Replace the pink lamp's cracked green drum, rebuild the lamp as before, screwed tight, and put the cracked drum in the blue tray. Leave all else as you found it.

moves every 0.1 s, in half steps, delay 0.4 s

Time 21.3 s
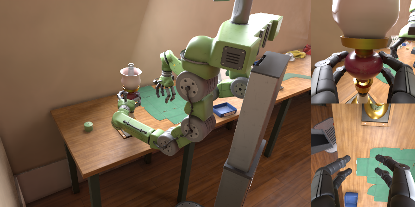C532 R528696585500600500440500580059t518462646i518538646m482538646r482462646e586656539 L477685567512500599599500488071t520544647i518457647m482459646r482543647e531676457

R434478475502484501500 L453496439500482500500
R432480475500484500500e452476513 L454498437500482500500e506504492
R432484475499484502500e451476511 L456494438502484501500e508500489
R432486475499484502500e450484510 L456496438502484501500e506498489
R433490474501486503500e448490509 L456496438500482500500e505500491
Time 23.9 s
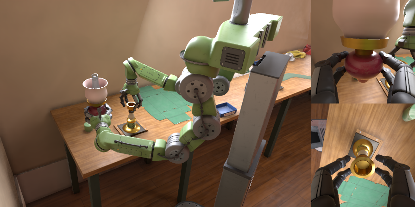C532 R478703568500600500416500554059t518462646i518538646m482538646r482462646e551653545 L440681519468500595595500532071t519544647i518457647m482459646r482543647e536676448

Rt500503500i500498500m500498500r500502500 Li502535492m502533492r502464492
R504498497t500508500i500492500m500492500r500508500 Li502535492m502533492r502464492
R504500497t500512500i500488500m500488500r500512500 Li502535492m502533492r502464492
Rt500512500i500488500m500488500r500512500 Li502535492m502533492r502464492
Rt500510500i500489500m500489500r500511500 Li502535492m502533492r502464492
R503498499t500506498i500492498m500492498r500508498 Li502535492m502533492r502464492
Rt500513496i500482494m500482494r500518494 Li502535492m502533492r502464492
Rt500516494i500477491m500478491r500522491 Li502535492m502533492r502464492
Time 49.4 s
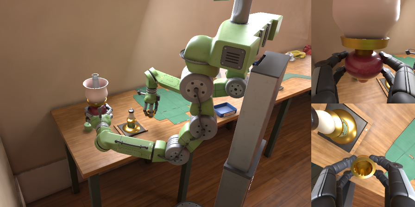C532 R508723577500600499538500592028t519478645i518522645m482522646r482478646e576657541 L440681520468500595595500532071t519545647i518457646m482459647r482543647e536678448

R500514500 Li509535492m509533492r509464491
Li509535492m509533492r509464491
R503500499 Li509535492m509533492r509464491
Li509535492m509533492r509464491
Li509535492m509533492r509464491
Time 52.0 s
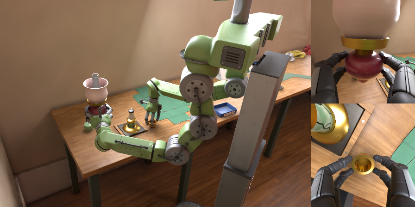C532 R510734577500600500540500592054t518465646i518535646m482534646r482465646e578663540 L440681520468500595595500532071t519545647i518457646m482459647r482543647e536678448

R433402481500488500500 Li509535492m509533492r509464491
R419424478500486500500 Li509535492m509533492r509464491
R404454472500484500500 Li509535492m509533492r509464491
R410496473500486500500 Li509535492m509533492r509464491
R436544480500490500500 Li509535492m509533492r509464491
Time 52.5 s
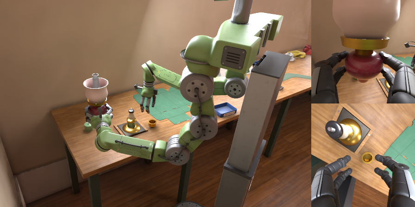C532 R501707574500600500534500594058t518463647i518537647m482537646r482463646e572653542 L440681520468500595595500532071t519545647i518457646m482459647r482543647e536678448

R467576490 Li509535492m509533492r509464491
R491592495 Li509535492m509533492r509464491
R503596499 Li509535492m509533492r509464491
R506594501 Li509535492m509533492r509464491
R506576501 Li509535492m509533492r509464491
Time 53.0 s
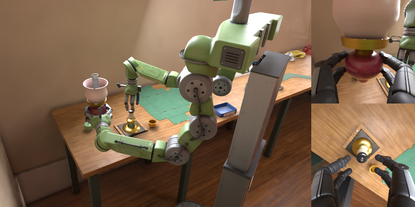C532 R479705568502600500522499597058t518463647i518537647m482537646r482463646e553645544 L440681520468500595595500532071t519545647i518457646m482459647r482543647e536678448

R506550501 Li509535492m509533492r509464491
R504524502 Li509535492m509533492r509464491
Li509535492m509533492r509464491
Li509535492m509533492r509464491
R505500498 Li509535492m509533492r509464491
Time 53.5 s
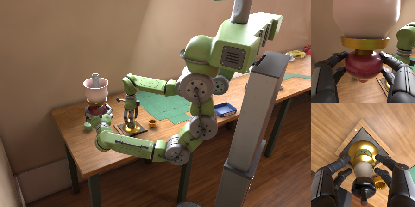C532 R478728568501600500522500597058t518463647i518537647m482537646r482463646e551654545 L440681520468500595595500532071t519545647i518457646m482459647r482543647e536678448

Li509535492m509533492r509464491
Li509535492m509533492r509464491
Rt500503500i500497500m500498501r500503501 Li509535492m509533492r509464491
Rt500509500i500491500m500492501r500508501 Li509535492m509533492r509464491
Rt500512500i500488500m500488500r500512500 Li509535492m509533492r509464491
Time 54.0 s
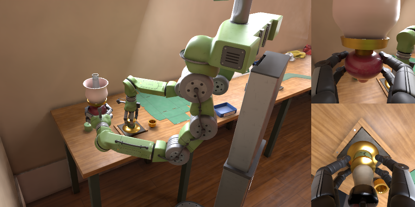C532 R478730568500600500523500597058t518463647i518537647m482537646r482463646e551655545 L440681520468500595595500532071t519545647i518457646m482459647r482543647e536678448

Rt500511500i500488500m500488500r500512500 Li509535492m509533492r509464491
Rt500504499i500494499m500494499r500507499 Li509535492m509533492r509464491
Rt500511496i500484494m500485495r500515495 Li509535492m509533492r509464491
Rt500518493i500474489m500475490r500525490 Li509535492m509533492r509464491
Rt500520493i500473489m500473490r500527490 Li509535492m509533492r509464491
Rt500519493i500473489m500474490r500527489 Li509535492m509533492r509464491
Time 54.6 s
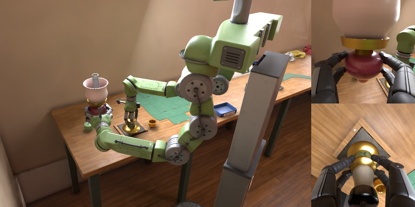C532 R478730568500600500523500597036t518474647i518526647m482526647r482474647e551656545 L440681520468500595595500532071t519545647i518457646m482459647r482543647e536678448

R502488501m500474490 Li509535492m509533492r509464491
R502480501r500526490 Li509535492m509533492r509464491
R503468499t499519492i500472488m500473489r500527489 Li509535492m509533492r509464491
R503458499 Li509535492m509533492r509464491
R503448499t499521492i500470487m500471488r500529488 Li509535492m509533492r509464491
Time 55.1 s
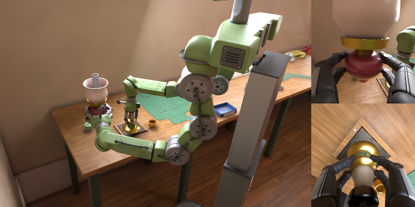C532 R478730568501600500523500597031t519477646i518524646m482524646r482477646e551656545 L440681520468500595595500532071t519545647i518457646m482459647r482543647e536678448

R503438499i500469487 Li509535492m509533492r509464491
R503432499 Li509535492m509533492r509464491
R503428499 Li509535492m509533492r509464491
R503424499e495462502 Li509535492m509533492r509464491e497502501
R503424499e495460502 Li509535492m509533492r509464491e497504501
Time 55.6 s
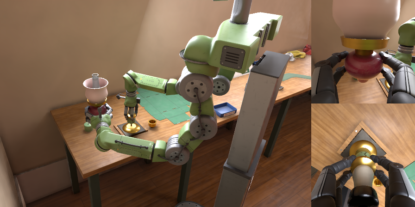C532 R478720568500600500523500597031t519477646i518524646m482524646r482477646e552653544 L440681520468500595595500532071t519545647i518457646m482459647r482543647e536678448

R505426498i500470488e495464502 Li509535492m509533492r509464491e497504501
R512430495500498500500e500468500 Li509535492m509533492r509464491e497504501
R531452480500496500500 Li509535492m509533492r509464491
R551478463500494500500 Li509535492m509533492r509464491
R561500457500494500500 Li509535492m509533492r509464491
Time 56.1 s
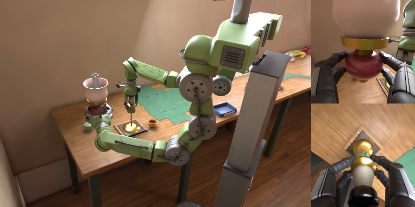C532 R478701568500600500523500597031t519477646i518523646m482524646r482477646e552645544 L440681520468500595595500532071t519545647i518457646m482459647r482543647e537679448

R561514457498494499500t499520493i501471488m501472489r501528489 Li509535492m509533492r509464491
R553532463499494497500 Li509535492m509533492r509464491
R544548467501494498500 Li509535492m509533492r509464491
R536558474t499519492i501472488m501473489r501527489 Li509535492m509533492r509464491
R532562478498496499500t499519493i501473489m501474490 Li509535492m509533492r509464491
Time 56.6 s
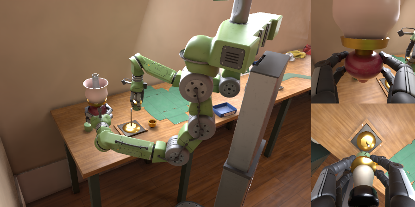C532 R489695560499600500518500598031t519477646i518523646m482524646r482477646e561644540 L440681520468500595595500532071t519545647i518457646m482459647r482543647e536679448

R528566481t499518493i501473489m501474490r501526490 Li509535492m509533492r509464491
R524566483500498500500 Li509535492m509533492r509464491
R524566483500496500500i501474490m501475490r501525490 Li509535492m509533492r509464491
R524564485 Li509535492m509533492r509464491
R517562489 Li509535492m509533492r509464491
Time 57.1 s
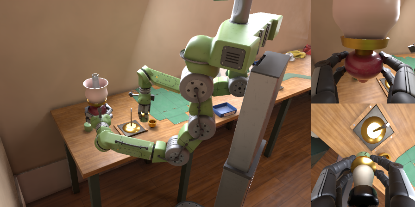C532 R499710553500600500514500599031t519477646i518524646m482524646r482477646e573652535 L440681520468500595595500532071t519545647i518457646m482459647r482543647e536679448

R514556491 Li509535492m509533492r509464491
R509548496i501474490m501475490r501525490 Li509535492m509533492r509464491
R503538499501498503500i501474490m501475490r501525490 Li509535492m509533492r509464491
R503524499i501474490m501475490r501525490 Li509535492m509533492r509464491
R504510500i501474490m501475490r501525490e500506500 Li509535492m509533492r509464491e497492501
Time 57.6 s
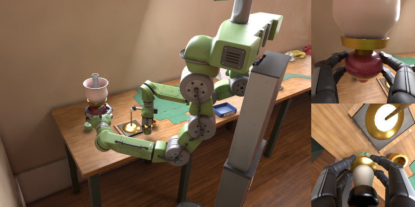C532 R504729549501600500512500599031t519477646i518524646m482524646r482477646e579660534 L440681520468500595595500532071t519545647i518457646m482459647r482543647e536679448

R503502499i501474490m501475490r501525490e497498501 Li509535492m509533492r509464491e497494501
R502500501i501474490m501475490r501525490 Li509535492m509533492r509464491
Ri501474490m501475490r501525490 Li509535492m509533492r509464491
Ri502474490m502475490r502525490 Li509535492m509533492r509464491
R503498499i502474490m502475490r502525490 Li509535492m509533492r509464491
